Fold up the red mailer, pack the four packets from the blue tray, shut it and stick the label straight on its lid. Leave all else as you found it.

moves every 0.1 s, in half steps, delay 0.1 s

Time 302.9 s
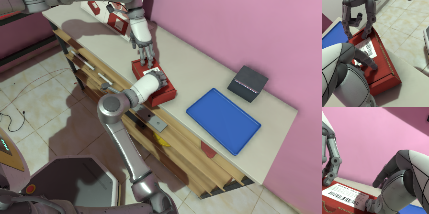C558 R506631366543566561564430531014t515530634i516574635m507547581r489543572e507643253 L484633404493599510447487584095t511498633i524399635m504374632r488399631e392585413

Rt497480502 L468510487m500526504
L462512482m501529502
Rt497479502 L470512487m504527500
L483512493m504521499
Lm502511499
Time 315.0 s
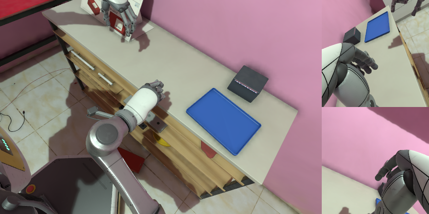C558 R501619339533573560555434551048t511506633i516593635m507547581r489543572e515635229 L465607410500600500409500542083t511498633i525400636m506399635r488399631e358575419

R503498492e446536494
hold
hold
hold
hold
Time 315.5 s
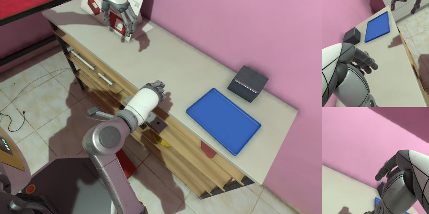C558 R502619338533574559555434551046t512508634i516594635m507547581r489543572e501646228 L465607410500600500409500542083t511498633i525400636m506399635r488399631e358575419

Re484510502
Re473516502
hold
hold
L497498495500500502500
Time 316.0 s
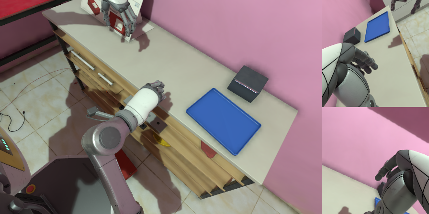C558 R502619338533573559555434551046t512508634i516594635m507547581r489543572e498648228 L465607410500600500409500542083t511498633i525400636m506399635r488399631e358575419

L479496477502502512500
L460494455505504523500
R499498496 L454492446504506529500
L452492446504508529500
L451494448503508531500e510466503
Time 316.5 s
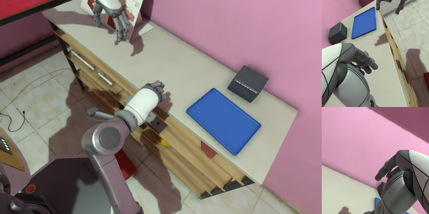C558 R502619338533573559555434551046t512508634i516594635m507547581r489543572e498648228 L456606401483599503412484545083t511498633i525400636m506399635r488399631e358571419

L451494448503506531500
L452492446503506531500
L455494449502506529500
L473496467501504518500
L490496488
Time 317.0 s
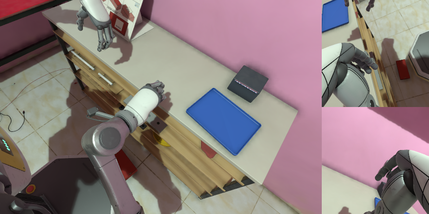C558 R502619338533573559555434551046t512508634i516594635m507547581r489543572e498649228 L443605389460591508421462548083t511498633i525400636m506399635r488399631e361563420

hold
hold
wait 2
L499498496
hold
hold
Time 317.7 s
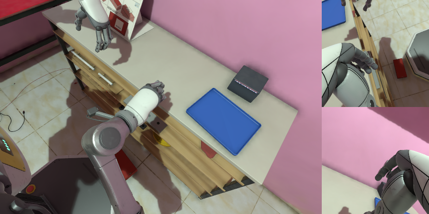C558 R502619338533573559555434551046t512508634i516594635m507547581r489543572e498649228 L442604388458590508423459549083t511498633i525400636m506399635r488399631e362562420

hold
B496500500
B485500500
B469500500
L491494491 B456500500
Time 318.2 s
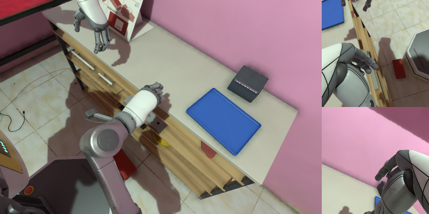C558 R500619336533574559555434551046t512508634i516594635m507547581r489543572e496649226 L440605385457590507423459549083t511498633i525400636m506399635r488399631e360562418

B447500500
R496498497 B444500500
B448500500
B457500500
B470500500
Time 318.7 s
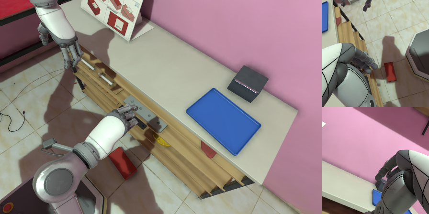C558 R480618314533573559555434551046t512508634i516594635m507547581r489543572e479649206 L420604363458590508423459549083t511498633i525400636m506399635r488399631e342562398

B485500500
hold
hold
hold
hold
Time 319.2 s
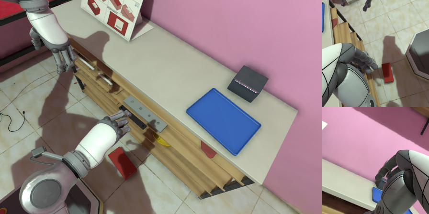C558 R478619310533574559555434551046t512508634i516594635m507547581r489543572e473649200 L418605360457590508423459549083t511498633i525400636m506399635r488399631e337563391

hold
hold
hold
hold
hold
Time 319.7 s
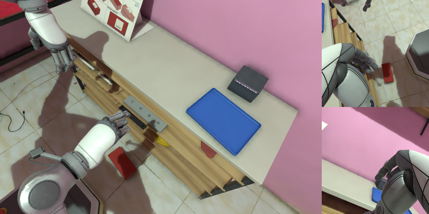C558 R477619310533573559555434551046t512508634i516594635m507547581r489543572e473649200 L417604359458590508423459549083t511498633i525400636m506399635r488399631e337562391

hold
Lt500501501i499498500m500503500r500501500
Lt499504501i496495500m499519493r500512500
Lt499508500i494491499m499545473r499541486
Lt498510499i493492499m500547455r500555460
Li495493499m501532454r501543445
Lr502518455
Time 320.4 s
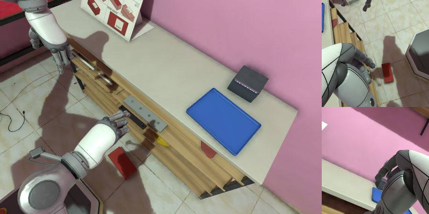C558 R477619310533573559555434551046t512508634i516594635m507547581r489543572e473649200 L417604359458590508423459549074t509506634i519391635m505442610r487439617e337562391

hold
Lm500500496
R500500498t500501500i500499500 L500500498500498498500t500497501i499501501r500500498
R503518494503496509500t501504500i500495500 L501526504490482486500t501494501i499505501
R506544489505490521500t501508500i500492500 L502558512478460472500t502491501i500508501
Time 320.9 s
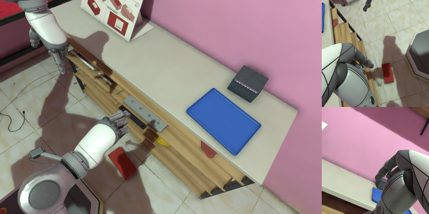C558 R477619310533573559555434551046t512508634i516593635m507547581r489543572e473649200 L417604359458590508422460548073t509510633i517389635m506453580r489456572e337562391

R506556487508488528500t502510500i500490500 L501576518471448465500t502490500i500510500
R506558487510488528500t502510500i500489500 L500582516470446461500t501491500i500510500
R508560487508488528500t501508500i500489500e485482429 L502584516470444461500t502491500i500510500
R508560487508488529500t501507500i500488500e487480437 L502586514472444461500t502490500i500510500
R508560487508488529500t501506501i500489500e484482445 L502586514472444461500t502490500i500511500
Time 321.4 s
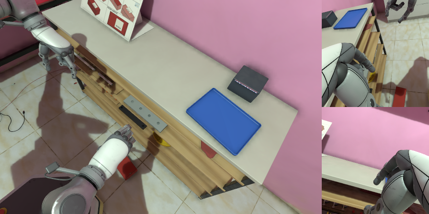C558 R478633307509575566564445553026t514521634i516579635m507547580r489543572e469646180 L420624362491596472401495514051t511496634i516404636m506453580r489456571e312579387

R508560485508488528500t501507501i500495500e483486453 L500588512470444459500t502491500i500510500
R508560487508488528500e486486459 L500588510470444459500t502491500i500510500
R510560487508488528500t500506498i501491498m500500499r500501499e489488468 L501588508472444461500t502491500i500511500
R510562487508490528500t500501500i499499500m500500499r500501500e492488474 L503588507472444461500t501492500i500512500
R508560487508490528500t501503500i500499500m500499500e499490482 L501588504472446461500t501493500i500512500e482694325
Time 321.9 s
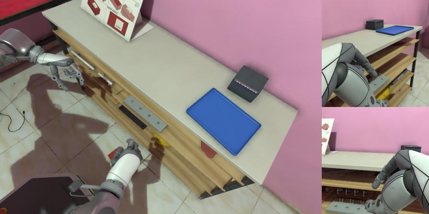C558 R479650305482568571570459558012t515529634i517570635m507547580r489543571e465641168 L423646365542579456411525462029t513481634i516420636m506453580r489456571e292608368

R505540491505492519500t500507499i500496499m500500499r500500499e502492490 L499562504480462473500t501492500i500506500e497634362
Rt500501500i500501500m500500501r500499500 L498528502492482489500t502491500i500504499e502558434
Rt500501500 Lt500495499i501508498r500500499e503516480
Rm500500501r500500501 Lt500501500i500502500r500501500
Rt500499500 Lt500499500r500501500
